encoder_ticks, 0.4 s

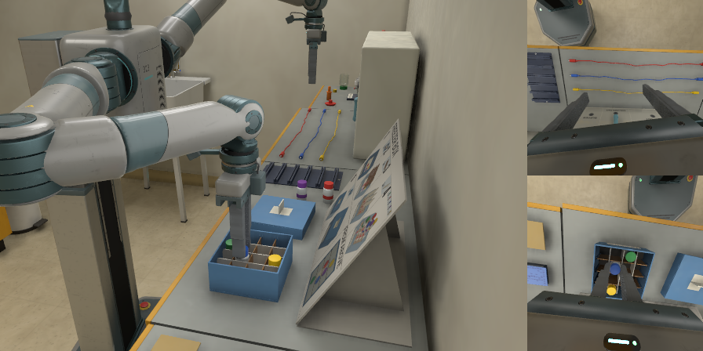R joints 91 81 -93 131 -91 88 -120, 415 -422 77, 0 0 -100, 18 98 0, 23. L joints -33 128 30 99 120 -77 26, 560 447 243, 0 0 -100, 0 100 0, 128. Torso joints 733. Base. Camera 520 -1123 539, -8 91 -40, 100 8 -1
3079,2968,992,3535,1007,3055,684,23,1669,3507,2385,3174,3413,1177,2343,128,733,0,0,2048

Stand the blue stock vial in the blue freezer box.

3063,2968,985,3535,989,3037,684,17,1669,3507,2385,3174,3413,1177,2343,128,733,0,0,2048
